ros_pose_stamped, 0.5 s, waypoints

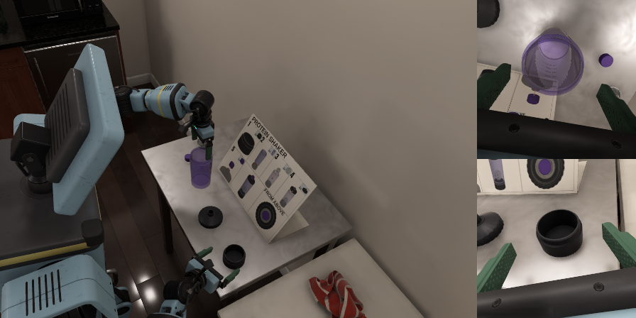R 424 -95 71, 82 42 -39, 47 -88 2, 110. L 484 321 200, -1 0 -100, -13 99 0, 110. Base. Camera 160 -641 1191, 32 62 -72, 92 -37 8
right_pose: {position: {x: 0.4241, y: -0.0950, z: 0.0708}, orientation: {x: -0.807, y: -0.206, z: -0.539, w: 0.125}}
right_gripper: {position: 0.1100}
left_pose: {position: {x: 0.4841, y: 0.3214, z: 0.1996}, orientation: {x: 0.067, y: -0.998, z: 0.000, w: 0.003}}
left_gripper: {position: 0.1100}
base: {forward: 0.0000, left: 0.0000, turn_left: 0.000}

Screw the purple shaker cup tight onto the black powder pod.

right_pose: {position: {x: 0.4276, y: -0.0863, z: 0.0578}, orientation: {x: -0.808, y: -0.201, z: -0.540, w: 0.125}}
left_pose: {position: {x: 0.4850, y: 0.3213, z: 0.2004}, orientation: {x: 0.068, y: -0.998, z: 0.001, w: 0.002}}
